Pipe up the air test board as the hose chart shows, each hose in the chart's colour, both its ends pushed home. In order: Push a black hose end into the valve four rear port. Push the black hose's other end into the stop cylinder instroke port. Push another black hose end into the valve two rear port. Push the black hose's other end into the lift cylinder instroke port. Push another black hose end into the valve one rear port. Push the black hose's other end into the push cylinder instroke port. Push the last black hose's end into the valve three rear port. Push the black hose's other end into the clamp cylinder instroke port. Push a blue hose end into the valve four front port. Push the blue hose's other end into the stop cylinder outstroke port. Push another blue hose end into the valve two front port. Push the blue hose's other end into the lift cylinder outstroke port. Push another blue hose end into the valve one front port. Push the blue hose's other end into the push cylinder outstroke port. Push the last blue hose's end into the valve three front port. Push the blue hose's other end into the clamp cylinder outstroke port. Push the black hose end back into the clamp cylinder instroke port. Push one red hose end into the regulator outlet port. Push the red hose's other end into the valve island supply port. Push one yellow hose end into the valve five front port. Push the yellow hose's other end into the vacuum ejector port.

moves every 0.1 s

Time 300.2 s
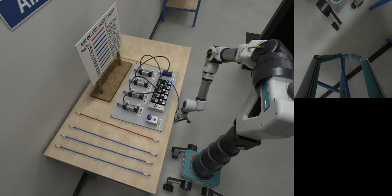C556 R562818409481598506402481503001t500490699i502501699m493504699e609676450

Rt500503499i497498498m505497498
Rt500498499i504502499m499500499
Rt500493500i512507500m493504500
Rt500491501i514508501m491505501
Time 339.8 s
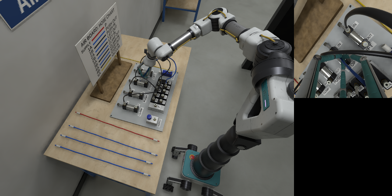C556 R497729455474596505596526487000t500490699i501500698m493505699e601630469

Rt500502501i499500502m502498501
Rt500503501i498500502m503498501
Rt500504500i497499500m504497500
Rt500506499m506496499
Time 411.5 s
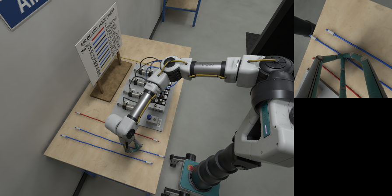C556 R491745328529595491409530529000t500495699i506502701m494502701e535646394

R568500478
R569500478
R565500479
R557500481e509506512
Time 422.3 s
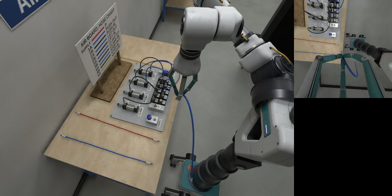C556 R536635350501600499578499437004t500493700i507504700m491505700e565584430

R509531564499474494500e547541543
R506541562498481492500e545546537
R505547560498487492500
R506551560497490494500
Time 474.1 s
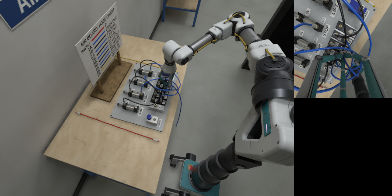C556 R535717424500600500595500467004t500492699i507506700m493504701e620626453

R501493499
R502486499
R503477498
R503471498
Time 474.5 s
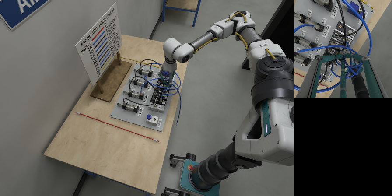C556 R535712424500600500595500467004t500492699i507506700m493504701e621625453

R503469498
R503471498
R502478498
R501485498
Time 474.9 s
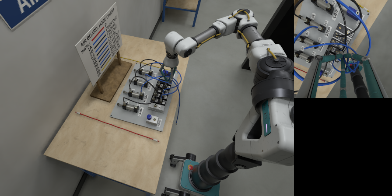C556 R536703424500600500595500467004t500492699i507506700m493504701e623623453

hold
hold
hold
hold
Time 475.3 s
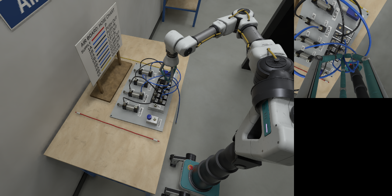C556 R536702424500600500595500467004t500492699i507506700m493504701e623623453

hold
hold
hold
hold
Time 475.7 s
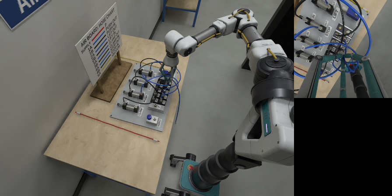C556 R536702424500600500595500467004t500492699i507506700m493504701e623623453

hold
hold
hold
hold
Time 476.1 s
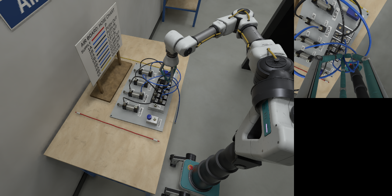C556 R536702424500600500595500467004t500492699i507506700m493504701e623623453

hold
hold
R500501498
R500505498
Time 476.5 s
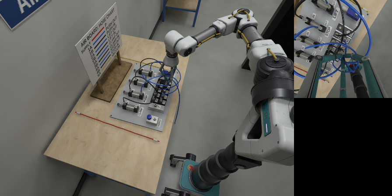C556 R536703424500600500595500467004t500492699i507506700m493504701e623623453

R499510498
R497513498
R494514498
R491514499
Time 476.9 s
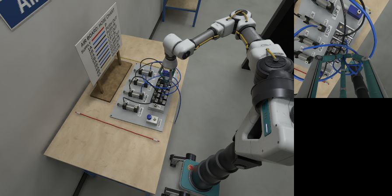C556 R535707424500600500595500467004t500492699i507506700m493504701e621624453

R492514499
R495514499
R501514500
R506514501
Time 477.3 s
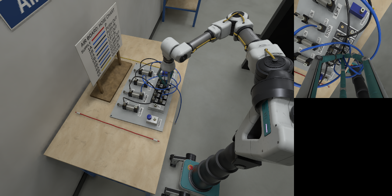C556 R533713424500600500595500467004t500492699i507506700m493504701e619626453

R508512501
R508510500
R506507500
hold
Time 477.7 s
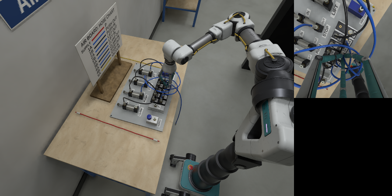C556 R535716425500600500595500467004t500492699i507506700m493504701e621627453

R502502499
hold
hold
R501499499
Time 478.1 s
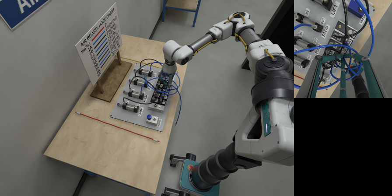C556 R535717425500600500595500467004t500492699i507506700m493504701e621627453

hold
hold
hold
hold
R499504500
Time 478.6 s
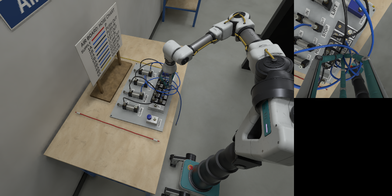C556 R535717425500600500595500467004t500492699i507506700m493504701e621627453

R498509501
R498511500
R499510499
R500508498
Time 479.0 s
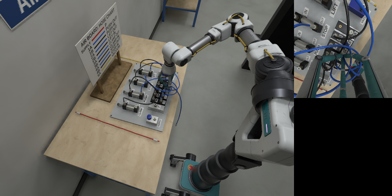C556 R535720425500600500595500467004t500492699i507506700m493505701e620628452

R501507497
R501506497
R501506497
R500505498
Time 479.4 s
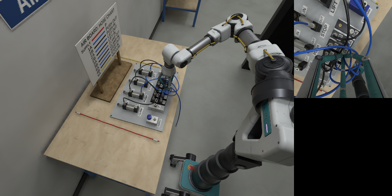C556 R535722425500600500595500467004t500493699i507506700m493505701e620629452

R500504499
R498504502
R497503504
R495503506
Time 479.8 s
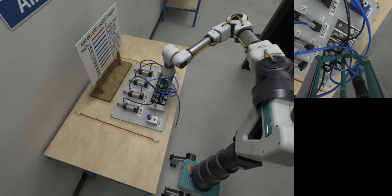C556 R535722425500600500595500467004t500494699i506507700m493506701e619629452

R494502507
R494503507
R494503507e496498500
R496505505
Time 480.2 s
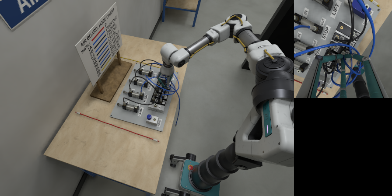C556 R533722427500600500594500467004t500494699i506507700m493506700e618629452

R498506502
R499505501
hold
hold
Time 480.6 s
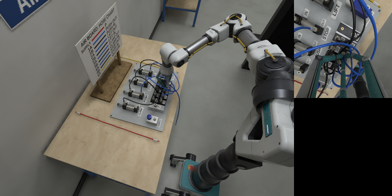C556 R532723428500600500594500467004t500494699i506507700m493506700e617629452

hold
R500506500
R500509501t500514495i482486491m520487491
R500512501t500523490i471480484m531481484
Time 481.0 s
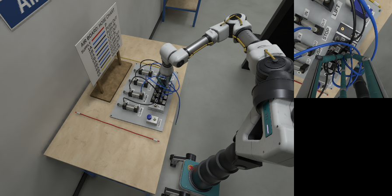C556 R532723428500600500594500467004t500494699i506507700m493506700e617629452

R501515501t500527487i465477479m537478479
R501517500
R501519501i466476480
hold
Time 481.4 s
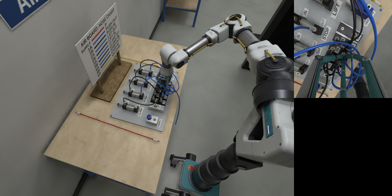C556 R532725428500600500594500467003t500495698i505507699m493506699e617629452

Rm537477480
R500515501
hold
hold
R500510501t500523490i470478483m533480482
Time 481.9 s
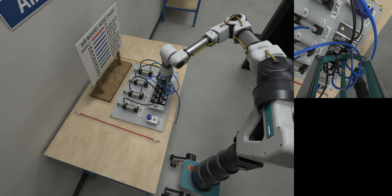C556 R532725428500600500595500467003t500495698i505508699m492506699e617629452

R500505501t500509496i485487493m518489492
R500502501t500493500i503497499m500499498
R500500501t500488502i510501501m493503500
R500498500t500487502i512502501m492504500
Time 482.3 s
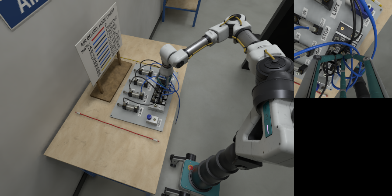C556 R532725428500600500594500467009t500489698i507508698m490506699e617629452

R500494500t500489502i512501502m493504501
R499486499t500493501i510499501m498502500
R497476500
R493462500t500497501i506497501m501500500
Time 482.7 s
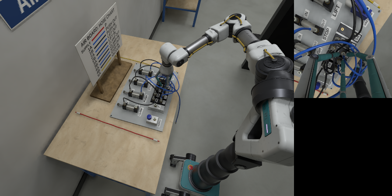C556 R532722428500600500594500467026t500480699i517511699m484509699e617628452

R491448501t500498501m501499500
R489436501t500499501i500499501
R489428501t500496500i500503499m496502500
R491423500t500497499i501504499m494503500
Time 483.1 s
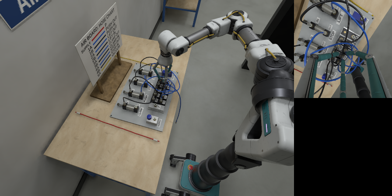C556 R528702429500600500594500467029t500477700i520509700m484509699e617624453

R495424499500502500500i501503499e494480501
R504432498500507499500t500500499
R515445496500513499500t500501500
R527467493500523499500
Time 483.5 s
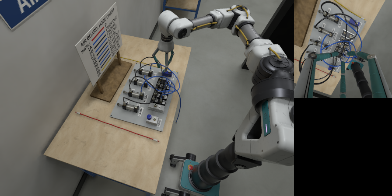C556 R528679429500600500592500461035t500476699i520512699m479512699e616618453

R536486491500532500500
R544503490500540499500
R547513490499544499500t500502500i498499500m502499500
R548522491498546498500t500504499i495497499m505498499
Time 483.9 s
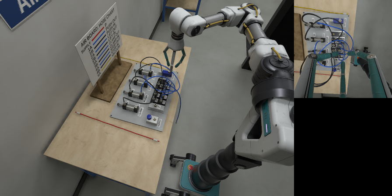C556 R542678427500600500568500426034t500477699i520512699m480512699e628616453

R548529494498547497500t500513496i485491495m515491495
R548539498497548495500t500502500i498499500m502499500
R548548502496549494500t500496502i505503502m495503502
R548557506496549494500t500493502
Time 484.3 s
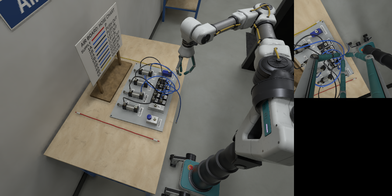C556 R558690425504600496518495402023t500481699i515509698m485509698e644615450

R548562508497549494500e542494487
R548564508499548495500
R546565507501547497500t500502500i499499500m502499500
R541565505503545500500t500506499i492495498m508495498
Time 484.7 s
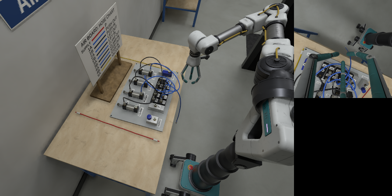C556 R574712428506599490461493408029t500479699i518510699m482511699e657613445

R534566503504543502500t500501500i499499500m501499500
R524566499505540505500i501501501
R515568496506537508500t500498501m497502501
R508568493506535509500
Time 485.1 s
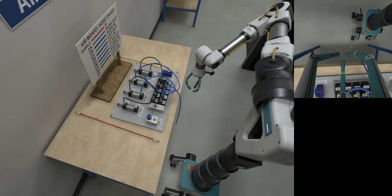C556 R583735430498600495422495437025t500480699i516509700m483509699e659611444

R505568491505534510500
R503567491503533510500
R502565491501531509500
R501558492500527508500
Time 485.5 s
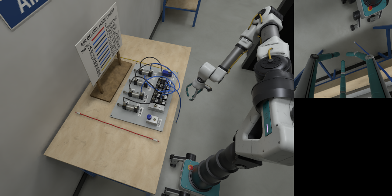C556 R583759428487599502405488471026t500480700i516510700m483510699e650619448

R501549493500523507500
R501534494500516505500
R501520495499510503500
R500508497499505502500
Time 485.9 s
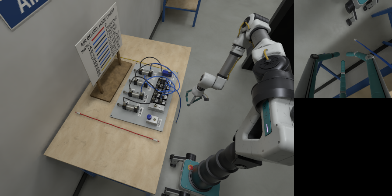C556 R583773426482598505402483492026t500480700i516510700m483510699e641627450

hold
R500500499
hold
hold
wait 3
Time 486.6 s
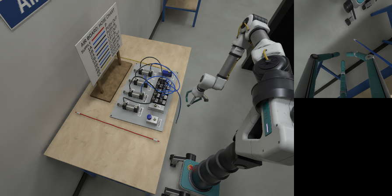C556 R583774426482598505402482494026t500480700i516510700m483510699e641628450

hold
R500499500
R500499501
hold
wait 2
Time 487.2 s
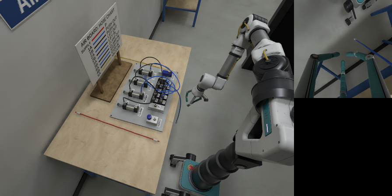C556 R583774427482598505402482494026t500480700i516510700m483510699e641628450

R496506493500501500500
R491514486500502500500
R484525477500503500500
R479533472500503500500
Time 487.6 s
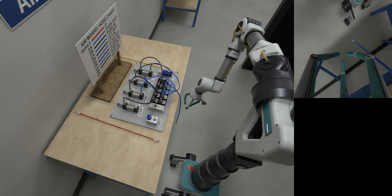C556 R580780422482598505402482497026t500480700i516510700m483510699e636633450

R476539467500504500500
R475543465500504500500
R476544466499504500500
R479542471499503501500
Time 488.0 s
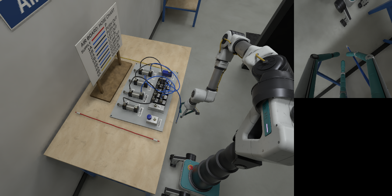C556 R572793412482598506402482500026t500480700i516510700m483510699e622648447

R485537478499503501500
R489530486
R494520492500501500500
R497512496
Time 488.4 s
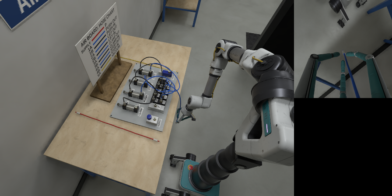C556 R567805406482598505402481503026t500480700i516510700m483510699e615659443

hold
hold
hold
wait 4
R498503500
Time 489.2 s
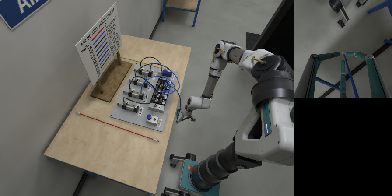C556 R567806406482598505402482503026t500480700i516510700m483510699e615660442

R496507501
R493512501
R491514502
R491515501
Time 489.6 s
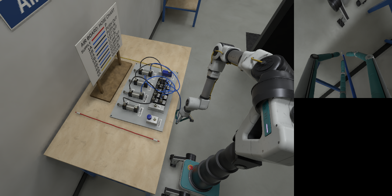C556 R565810407482598505402482503026t500480700i516510700m483510699e613663441

R492513502t500503500i497498500m502499500
R494509501t500503499i497498499
R496505500t500505498i494496498m505497498
Rt500502500i499499500m502499500
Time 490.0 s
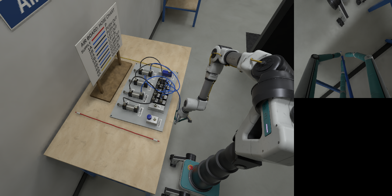C556 R563813408482598505402482503018t500484699i513507699m486508699e611666439

Rt500503500i496498499m503498499
Rt500499501i501501501m499501501
Rt500504501i497499501m502499501
Ri498499501m502499501
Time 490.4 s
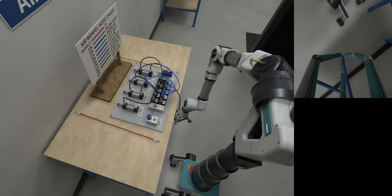C556 R563814408482598505402482503012t500488700i510506700m488507699e611666439

Rt500505500i496498500m503498500
Rt500506500i496497500m504497500
Rt500501500i496497500m500499500
Ri496497500
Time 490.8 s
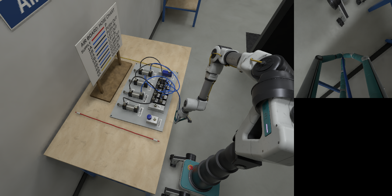C556 R563814407482598505402482503006t500491700i506503700m489506700e611666439

Ri495497500
Rt500504499i498499499m503498499
Rt500507498i495498497m507497498
hold
